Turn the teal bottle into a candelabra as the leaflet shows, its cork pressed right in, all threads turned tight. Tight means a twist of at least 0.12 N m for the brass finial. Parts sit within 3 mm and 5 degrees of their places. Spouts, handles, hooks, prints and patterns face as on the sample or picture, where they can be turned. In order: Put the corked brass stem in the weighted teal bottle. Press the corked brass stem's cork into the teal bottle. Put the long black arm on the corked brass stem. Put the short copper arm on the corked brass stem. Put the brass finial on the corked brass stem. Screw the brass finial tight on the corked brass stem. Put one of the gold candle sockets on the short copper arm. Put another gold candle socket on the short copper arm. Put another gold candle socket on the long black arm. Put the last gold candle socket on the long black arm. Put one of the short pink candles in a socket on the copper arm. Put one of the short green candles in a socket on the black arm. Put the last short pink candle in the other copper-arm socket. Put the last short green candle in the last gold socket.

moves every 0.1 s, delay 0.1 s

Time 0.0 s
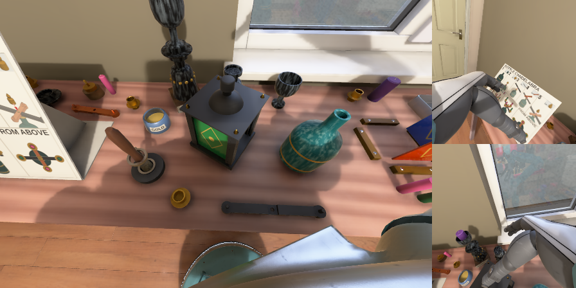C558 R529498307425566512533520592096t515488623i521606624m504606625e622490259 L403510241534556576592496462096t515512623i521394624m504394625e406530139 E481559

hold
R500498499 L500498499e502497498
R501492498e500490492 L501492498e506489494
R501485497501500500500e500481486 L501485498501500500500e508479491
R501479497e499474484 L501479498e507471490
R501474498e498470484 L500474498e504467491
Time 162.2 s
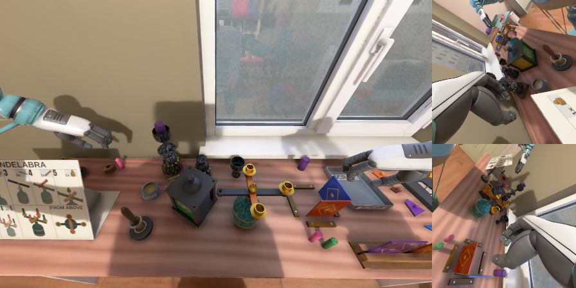C542 R593574298513597520412502547031t515524625i522570626m504570625e633569230 L409577331499596529401502489035t515478625i521428626m504428626e375559254 E500542

R543503496501519499500
R543503497501520498500
R542502498501520498500
R542502497501519498500
R542503497501519498500e498504488
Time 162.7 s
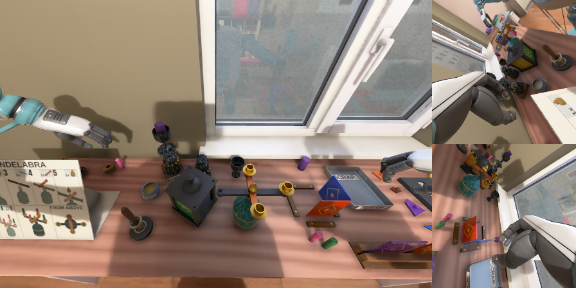C542 R616575296521596516434502575031t515524625i522570626m504570625e629578224 L409577331499596529401502489035t515478625i521428626m504428626e375559254 E500542

R543503497502519498500
R542502498502519498500
R542502498502519498500
R540502498501518498500
R538502498501517499500
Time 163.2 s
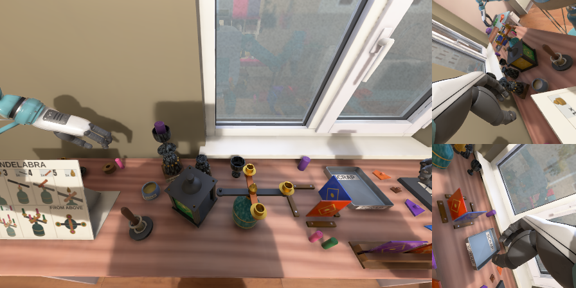C542 R638577294528595511463501593031t515524625i522570626m504570625e628580219 L409577331499596529401502489035t515478625i521428626m504428626e375559254 E500542

R530501498501514499500
R521501499501510499500
R512501499501505499500
R505500500500502499500
hold
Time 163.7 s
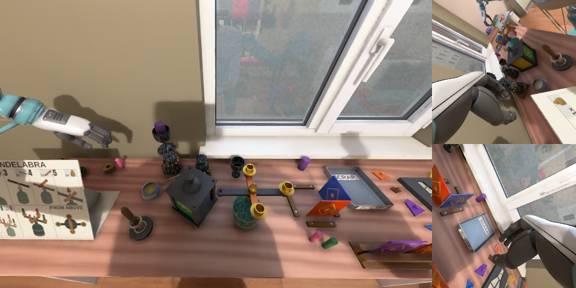C542 R651577293531595507480499598031t515524625i522570626m504570625e628580218 L409577331499596529401502489035t515478625i521428626m504428626e375559254 E500542

hold
hold
B500501499
B499507497
B497516492
B496526487
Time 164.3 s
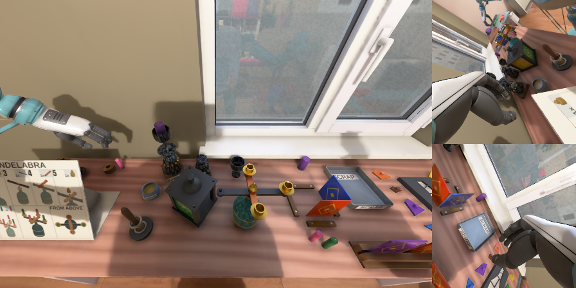C542 R650577293531595506480500598031t515524625i522570626m504570625e627579218 L409577331498596529401502489035t515478625i521428626m504428626e375559254 E500542

B495536482
B493544477
B492551474
B492557471
B491562468
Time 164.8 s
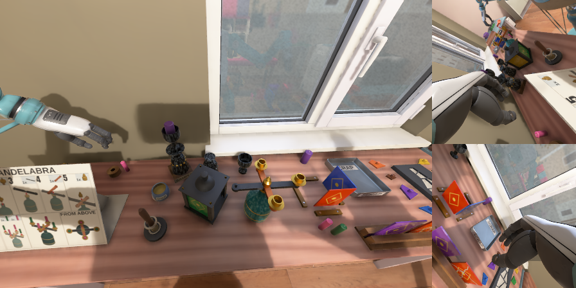C542 R650577293531595506480500598031t515524625i522570626m504570625e628579219 L409577331498596529401502489035t515478625i521428626m504428626e375559255 E500542

B491565467
B491567466
B491566466
B491564467
B492561469
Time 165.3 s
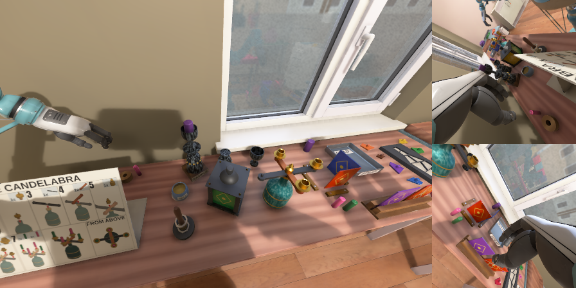C542 R651577293531595506480500598031t515524625i522570626m504570625e628580219 L409577331499596529401502489035t515478625i521428626m504428626e375559255 E500542

B492557471
B493551474
B493543478
B495534482
B496525487
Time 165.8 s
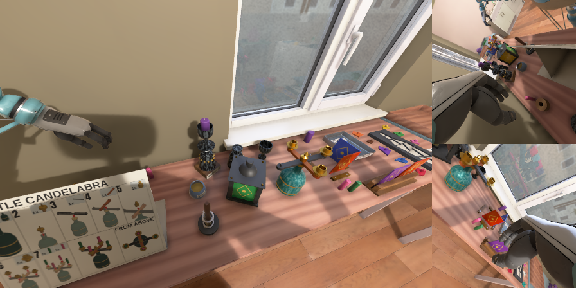C542 R651577293531595506480500598031t515524625i522570626m504570625e628580219 L409577331499596529401502490035t515478625i521428626m504428626e376559255 E500542

B497516492
hold
hold
hold
hold
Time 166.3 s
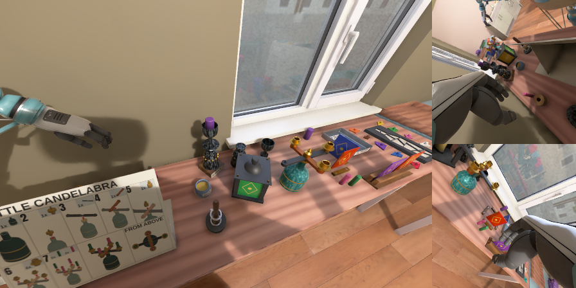C542 R650577293531595506480500598031t515524625i522570626m504570625e628579219 L409577331499596529401502490035t515478625i521428626m504428626e375559255 E500542

hold
hold
hold
hold
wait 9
Le498495498
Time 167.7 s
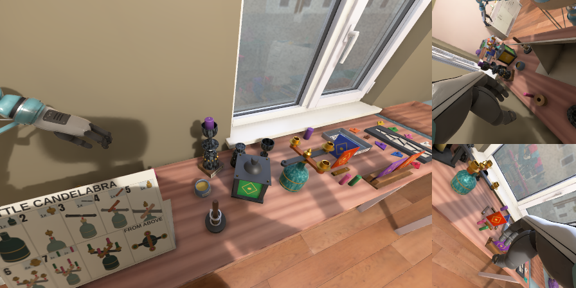C542 R650577293531595506480500598031t515524625i522570626m504570625e628579219 L409577331499596529401502489035t515478625i521428626m504428626e375559254 E500542

Le495487495
Le493482493
Le494482494
Le495483495
Le496484495
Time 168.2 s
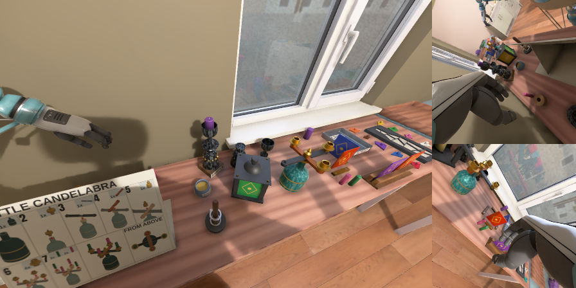C542 R650577293531595506480500598031t515524625i522570626m504570625e628580218 L409577331498596529401502490035t515478625i521428626m504428626e373553252 E500542

Le497485496
Le497485495
Le498487497
Le498488496
Le499488498
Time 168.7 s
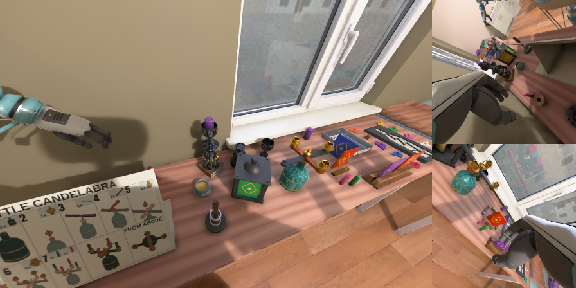C542 R650577293531595506480500598031t515524625i522570626m504570625e628580218 L409577331499596529401502490035t515478625i521428626m504428626e371545250 E500542

Le499490497
Le499489497
Le499489497
Le500489499
hold
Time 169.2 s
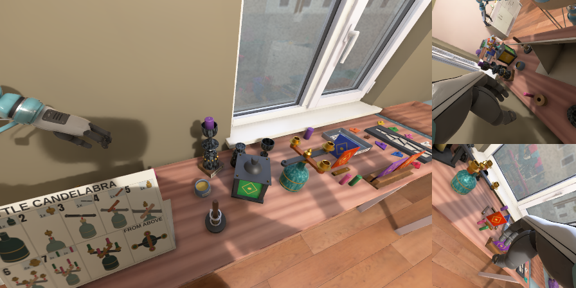C542 R650577293531595506480500598031t515524625i522570626m504570625e628579218 L409576331499596530401502489035t515478625i521428626m504428626e371539249 E500542

hold
hold
hold
hold
L491507498501499500500
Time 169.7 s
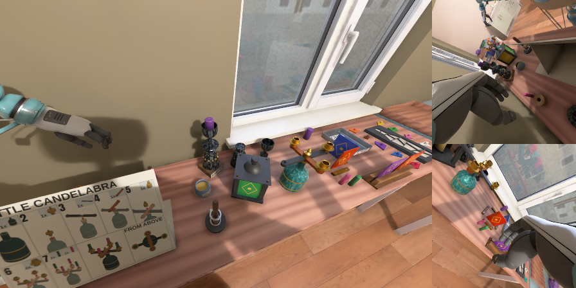C542 R650578293531595506480500598031t515524625i522570626m504570625e628580219 L409577331499596529401502490035t515478625i521428626m504428626e371538249 E500542

L481516497501498500500
L469524495502496501500
L463529494502495501500
L459533493503495501500
L457535492503495501500
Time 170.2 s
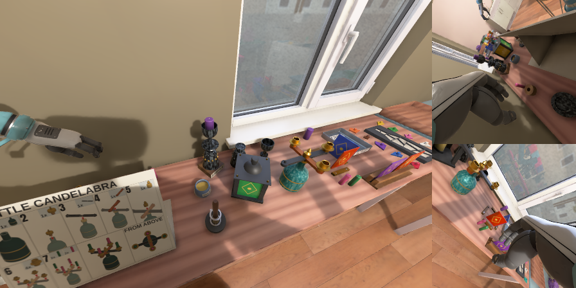C542 R650577293531595506480500598031t515524625i522570626m504570625e628580219 L396588329496595532401501484035t515478625i521428626m504428626e369541244 E500542

L457535492503495502500
L457534493503495502500
L458534493503495501500
L460535493503495501500
L469539495503495502500
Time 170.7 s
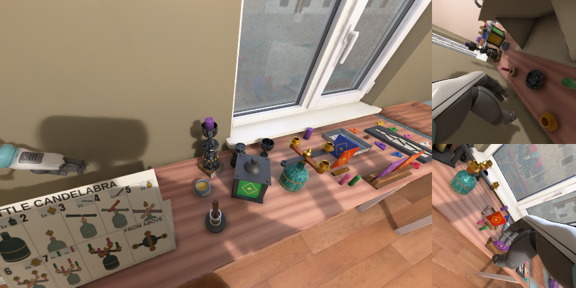C542 R650577293531595506480500598031t515524625i522570626m504570625e628580219 L373606325491593537403501475035t515478625i521428626m504428626e368544238 E500542

L479541497502495502500
L490534498
L497523499501499500500
L500512500
hold
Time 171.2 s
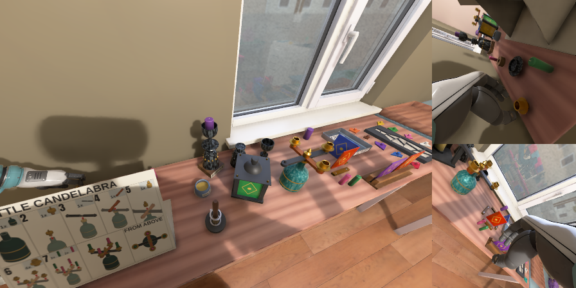C542 R650577293531595506480500598031t515524625i522570626m504570625e628580219 L365622324488591539405500470035t515478625i521428626m504428626e369548241 E500542

hold
hold
hold
L500507500
L500514501500499501500
L500516501
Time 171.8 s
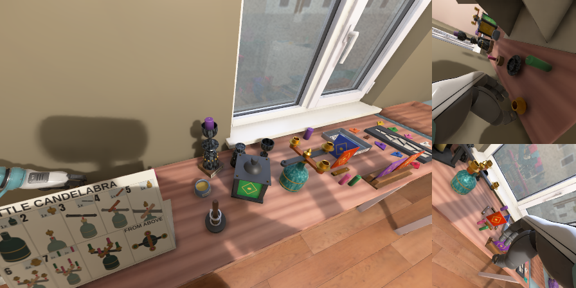C542 R650577293531595506480500598031t515524625i522570626m504570625e628580219 L365624325488591539405500470035t515478625i521428626m504428626e369549242 E500542

L500512500
L500507500
L500503500
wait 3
L500501500t500493500i500507500m500506500
L500502500500501499500
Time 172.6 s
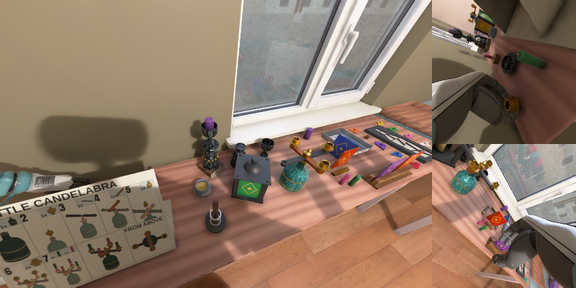C542 R650577293531595506480500598031t515524625i522570626m504570625e628580219 L365629325487591539405500469035t515478625i521428626m504428626e370551243 E500542

Li500507500m500506500
L500502499t500494500i500508500m500506500
Lt500495500i500507500m500506500
L499502500t500500499i500503499m500506499
L499502500t501500499m500503499
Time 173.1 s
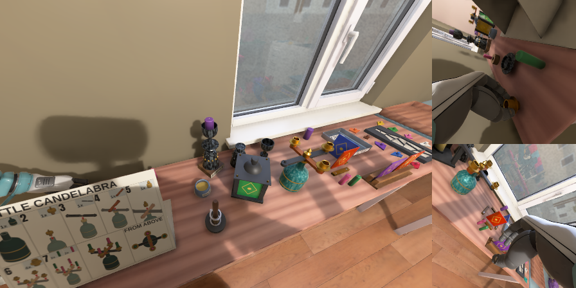C542 R650577293531595506480500598031t515524625i522570626m504570625e628580219 L366629325488591539405501470019t514471625i521436627m504437626e370551244 E500542

Lt501491498i500508498
Lt502484496i500511497m500502499
Lt502480495i499513497m500503499
L500501500m500504498
L500498500i499512496m500505498
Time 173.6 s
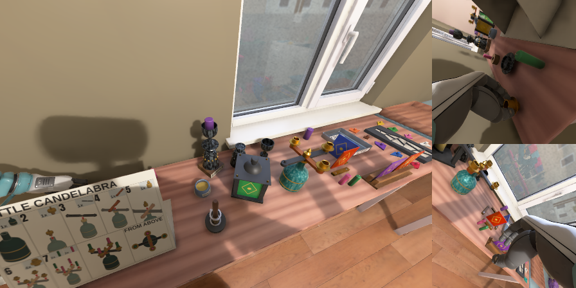C542 R650577293531595506480500598031t515524625i522570626m504570625e628580219 L365630324488591539405500470017t514470624i522439626m504438625e370552244 E500542

L500490500
L501480501500501500500t503484495
L507468501500502500500
L515461501500504500500
L526460500500504500500
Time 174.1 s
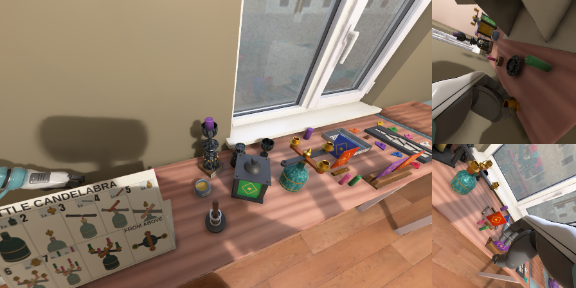C542 R650577293531595506480500598031t515524625i522570626m504570625e628580219 L367622325489591539404500471016t514470625i522439626m504438625e369549241 E500542

L537463500500505500500
L543465501500505500500t502486496i499511496m500504498
L544465501500505499500t502487497i499510497
L543465501500505499500t502488497m500503499
L543466501500505499500
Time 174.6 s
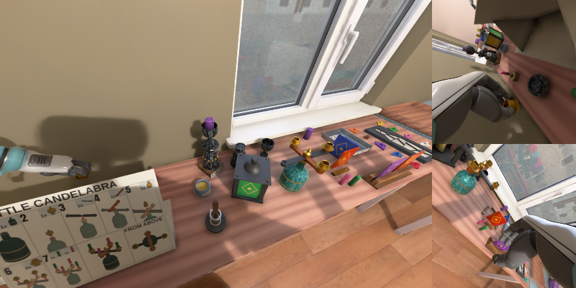C542 R650577293531595506480500598031t515524625i522570626m504570625e628580219 L385602325492591540402500479016t514470625i522439626m504439625e367544235 E500542

L544466500500505500500
L544466501500505500500
L545468501500505499500
L547470501500505499500
L549474501500506500500e504493521
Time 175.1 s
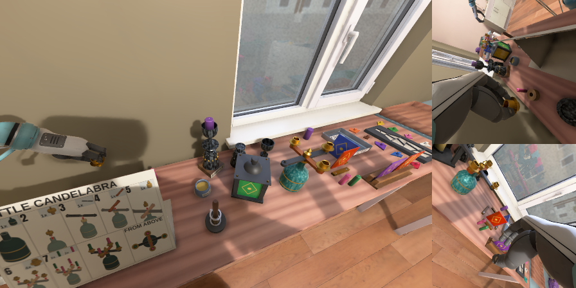C542 R650577293531595506480500598031t515524625i522570626m504570625e628580219 L408585325495591541401500488017t514470625i522439626m504438625e368542238 E500542

L550477501500506500500e506490524
L552481501500505499500e508492526
L553486501500505499500
L554490501500505499500
L555493501500505500500
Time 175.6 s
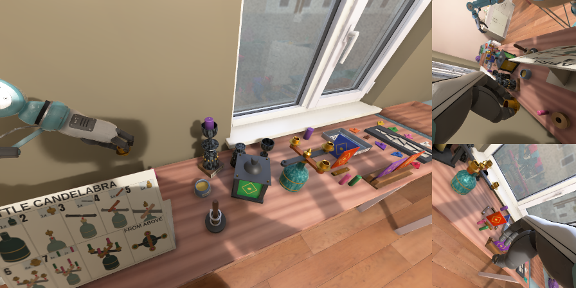C542 R650577293531595506480500598031t515524625i522570626m504570625e628579219 L435574325499591541400500498017t514470625i522439626m504438625e371539250 E500542

L556496501500505500500
L556498501500505500500e522492536
L555500500500505499500e525491535
L555500500500505499500t502486497e527493534
L555500501500505500500t502485496i499511496m501504498e530494534
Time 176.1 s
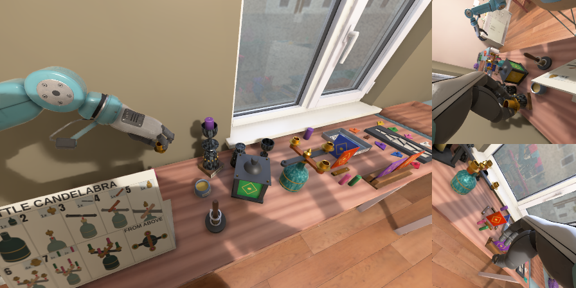C542 R650577293531595506480500598031t515524625i522570626m504570625e628580219 L464572326503591541400500506017t514470625i522439626m504438625e382535269 E500542

L555499501500505500500t502487497i499510497e535493534
L555499501500505500500e538495532
L555500501501505499500m500503499e541493529
L556500501501505499500t501487496
L555500501500505499500t501485496
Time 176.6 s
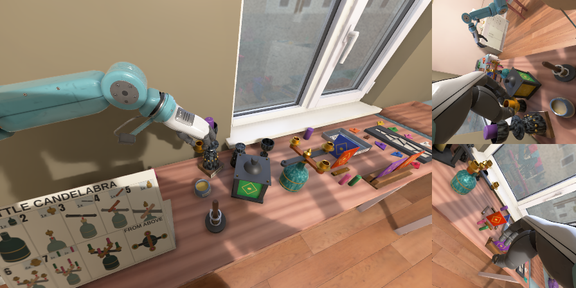C542 R650577293531595506480500598031t515524625i522570626m504570625e628580219 L493572326506592540401500515016t515470625i522439626m505439625e401532286 E500542

L555499501500505499500t502484495i499512496m500504498
L555499501501505500500t502483495i499513496m500505498
L555499500501505500500e551497514
L556500500500505500500e552497510
L555500501500505499500e553500507
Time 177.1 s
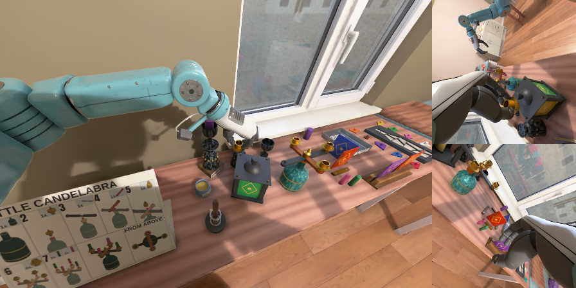C542 R650577293531595506480500598031t515524625i522570626m504570625e628580219 L522571327510591539403500524016t514470625i522439626m504438625e426531297 E500542

L551500501501505499500e551503504
L533499501e533503501
L512499500e512500500
hold
hold
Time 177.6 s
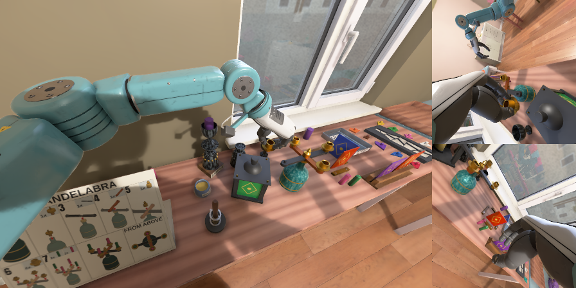C542 R650577293531595506480500598031t515524625i522570626m504570625e628579219 L543571327512591539405500530016t514470625i522439627m504438625e446531298 E500542

hold
L500500500
L503500500
L522500501500502500500
L542502501500504500500
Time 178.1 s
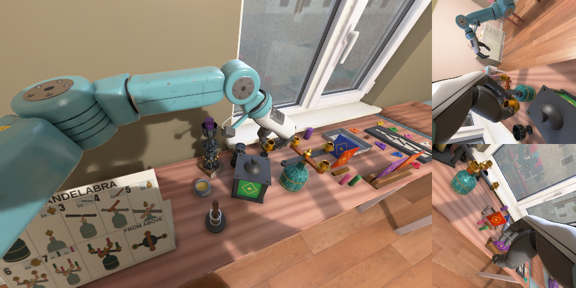C542 R650577293531595506480500598031t515524625i522570626m504570625e628579219 L544571327513591539405500530016t514470625i522439627m504438625e446531298 E500542

L546513500500505500500
L536523500500505500500
L519525501
L507521500500502500500
L501512500
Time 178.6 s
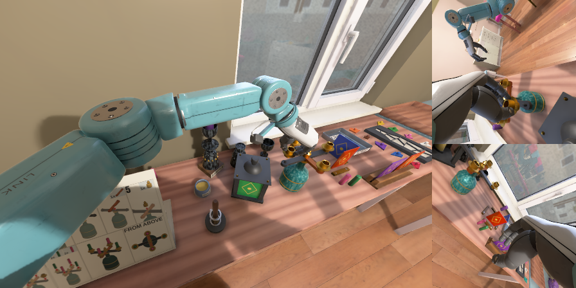C542 R650577293531595506480500598031t515524625i522570626m504570625e628579218 L561580327515591538407500537016t514470625i522439627m504438625e465538295 E500542

hold
hold
hold
hold
L500501501497500500500
L500502501494500499500
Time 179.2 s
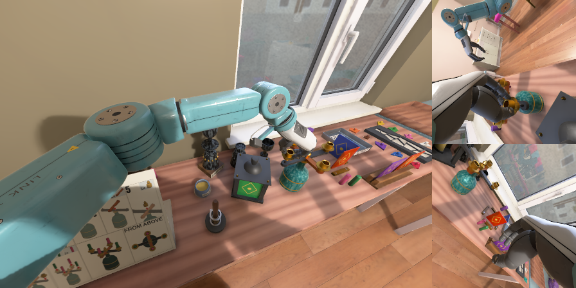C542 R650577293531595506480500598031t515524625i522570626m504570625e628579219 L561582327516592537407500538016t514470625i522439627m504438625e466540295 E500542

L500503501493500499500
L499503502493500499500
L499506501e503501499
L500507500
L501508500
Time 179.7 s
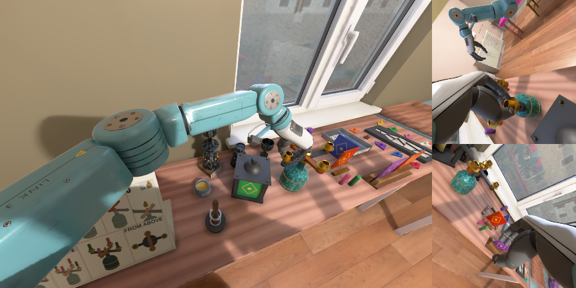C542 R650577293531595506480500598031t515524625i522570626m504570625e628580219 L561584327517595528408505538016t514470625i522439627m504438625e468542295 E500542

L500508500
L500505500t503483495i498513495
hold
L500500500
Lt502488497i499510497m501503499
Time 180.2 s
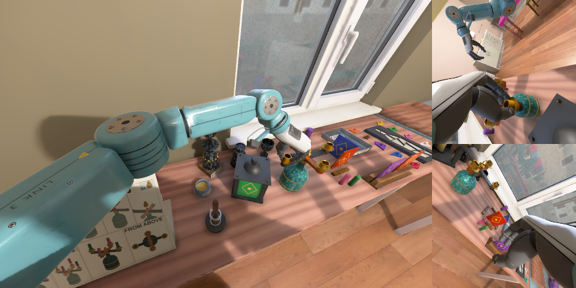C542 R650578293531595506480500598031t515524625i522570626m504570625e628580219 L561587328517595528407505538016t515470625i521439626m504439625e468544295 E500542

hold
hold
Lt501494498i500505498m500501499
L500499500t500499500i500501500m499500500
Lt500501500i500499500m499499500
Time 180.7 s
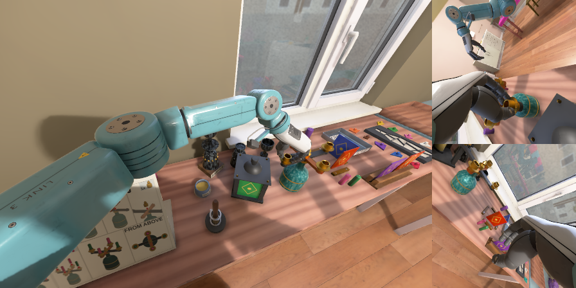C542 R650578293531595506480500598031t515524625i522570626m504570625e628580219 L561587328517595528407505538017t515471625i521438626m505438625e468544295 E500542

L500498500t500501500i500498500m500498500
L500498500t500502500i500498500m500498500
L500496500t500502500i500497500m500497500
L500489500t500506499i500492499m500493500
L499481500t500504499i500494499m500494500
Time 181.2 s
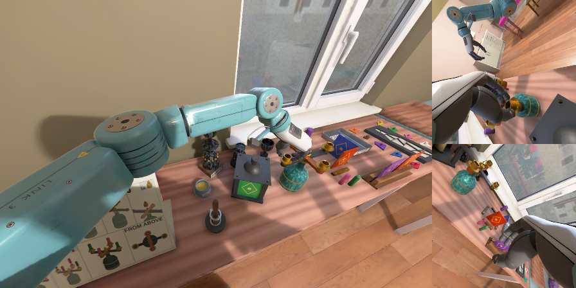C542 R650578293531595506480500598031t515524625i522570626m504570625e628580219 L561585328517595528407505538023t515473625i521435627m504435625e468543295 E500542

L496474500500499500500
L489470500500498501500i500499500
L474472502500498501500e471479506
L459478503500498500500t500499500e457481510
L450484503500498500500i500501500e449488509
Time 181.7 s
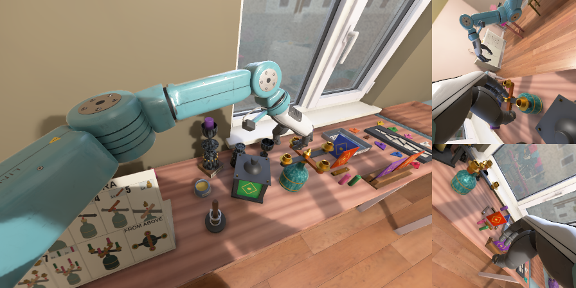C542 R650578293531595506480500598031t515524625i522570626m504570625e628580219 L553572328515595529407504535032t515477624i521429626m504430625e462535296 E500542

L448488503500498501500e449493505
L448489503500498501500e450494501
L448489503e452495498
L448488503500498500500
L449489504500498501500
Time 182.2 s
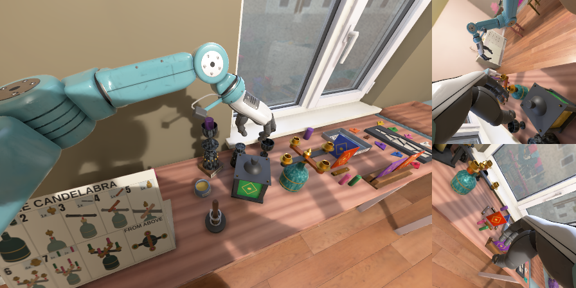C542 R650577293531595506480500598031t515524625i522570626m504570625e628579219 L526565330514594530405504532031t515476624i521430626m504430625e436530298 E500542

L452489503500498501500
L456490503
L467492502500499500500e474498491
L478496502500499501500e485496494
L489498501
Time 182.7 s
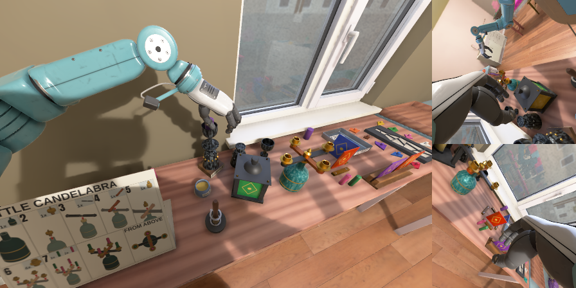C542 R651577293531595506480500598031t515524625i522570626m504570625e628580219 L505560331513594531404504529031t515476624i521430626m504430625e416530294 E500542

hold
L500500500
hold
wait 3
R498500502500499500500
R495498506501497500500
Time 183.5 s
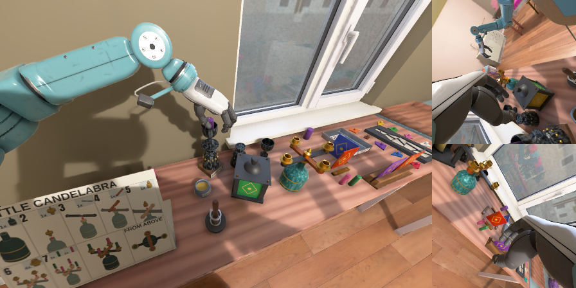C542 R650577293531595506480500598031t515524625i522570626m504570625e628579219 L503560331512594531404503529031t515476624i521430626m504430625e414530293 E500542

R489497511501495500500
R483495517502492500500e501499511
R477493522503489500500e501499516
R471490526504486500500e502497518
R465488528504484499500e503494520
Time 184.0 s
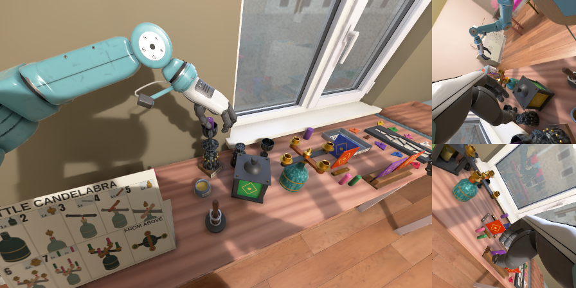C542 R644575300530594512469497595031t515524625i522570626m504570625e629579223 L503560331512594531404503529031t515476624i521430626m504430625e414530293 E500542

R460486528504482499500e503492522
R456484527504480499500e503489523
R453483526504479499500e503487523
R451482523504478498500e503485523
R449482519504478497500e502484523
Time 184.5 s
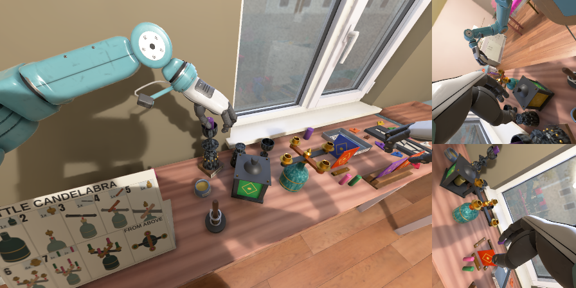C542 R622568315526593528440493580031t515524625i522570626m504570625e631573234 L503560331512594531404503529031t515476624i521430626m504430625e414530293 E500542

R450483514503478497500e502482521
R452485508502478497500e503479518
R455487504502480497500e503478515
R459489500501481497500e503477512
R464491497500483498500e503477509
